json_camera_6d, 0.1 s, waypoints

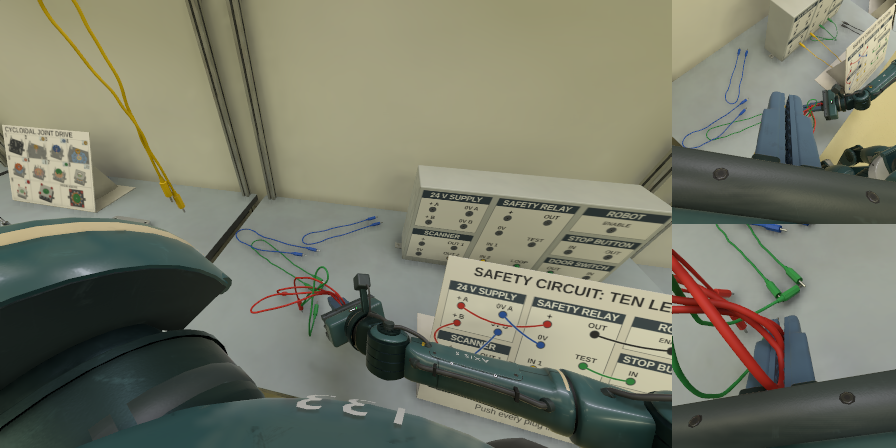R -3 176 557, -38 -6 92, 89 -28 35, 4. L -314 -271 247, 77 26 59, 34 61 -71, 2. Base. Head 37 40. Camera 586, 0 -77 -64
{"right": {"position": [-0.003, 0.176, 0.557], "rotation": [-0.237, -0.958, -0.164, 0.892, -0.281, 0.353], "gripper": 0.004}, "left": {"position": [-0.314, -0.271, 0.247], "rotation": [0.543, -0.750, -0.378, 0.345, 0.609, -0.714], "gripper": 0.002}, "base": [0.000, 0.000, 0.000], "head": [0.650, 0.699]}

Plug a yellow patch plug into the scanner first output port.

{"right": {"position": [-0.003, 0.176, 0.556], "rotation": [-0.237, -0.957, -0.167, 0.894, -0.283, 0.348], "gripper": 0.000}, "left": {"position": [-0.314, -0.271, 0.248], "rotation": [0.546, -0.748, -0.378, 0.340, 0.610, -0.716], "gripper": 0.000}, "base": [0.001, 0.000, 0.000], "head": [0.638, 0.699]}
